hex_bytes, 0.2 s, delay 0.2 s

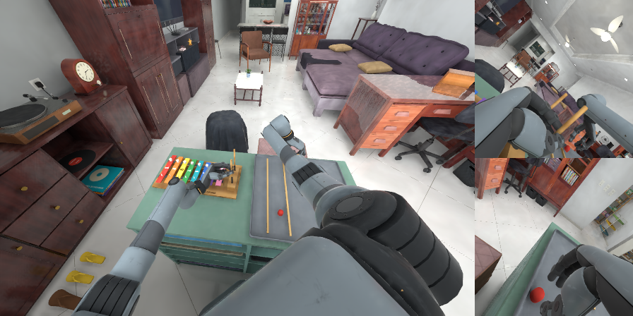R 307 616 621, 0 100 -1, 98 0 -22, 32, tips 17 22 123, 26 71 125, 6 71 124, -13 40 67. L -32 546 452, 99 0 11, 11 8 -99, 4, tips 18 -36 123, 24 -57 124, 6 -55 124, -14 -43 57. Base. Head -32 46. Camera 681, 0 72 70, 100 0 0

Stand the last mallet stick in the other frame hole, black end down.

800800800800800800A948008008008008008008008008008008008007E9800801800800800FFF800800800800800800800800800800800800800800800800800
